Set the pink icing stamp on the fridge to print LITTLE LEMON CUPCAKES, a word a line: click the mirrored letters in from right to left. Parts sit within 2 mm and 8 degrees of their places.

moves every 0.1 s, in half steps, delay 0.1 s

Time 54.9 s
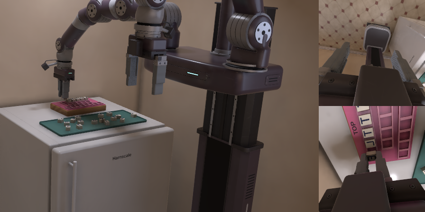C515 R403624719500600500570500429020e445523684 L495561517499600500435500576094e535452541

R504500499500500500500
R504504499
R504512499
R504516499
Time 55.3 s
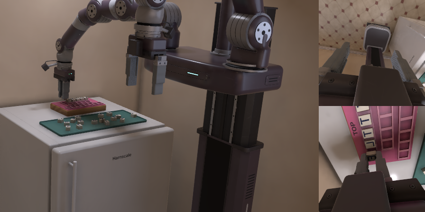C515 R403626719500600500570500429020e445525684 L495561517499600500435500576094e535452541

R503514500
R502512499
R502508499
R502506499
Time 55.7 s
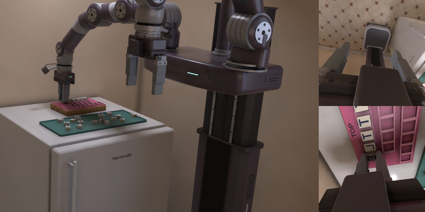C515 R403629719500600500570500429020e445528684 L495561517499600500435500576094e535452541

R503504500
R503502500
hold
hold
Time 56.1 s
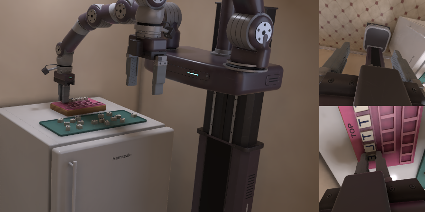C515 R403629719500600500570500429020e445529684 L495561517499600500435500576094e535452541

R503506500
R503510500
R503514500
R503516500
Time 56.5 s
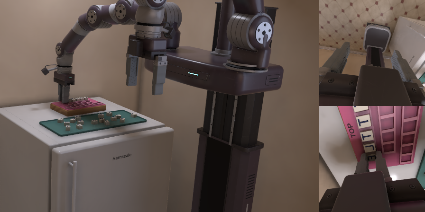C515 R403629719500600500570500429020e445530684 L495561517499600500435500576094e535452541

hold
hold
hold
R503512500
R503508500
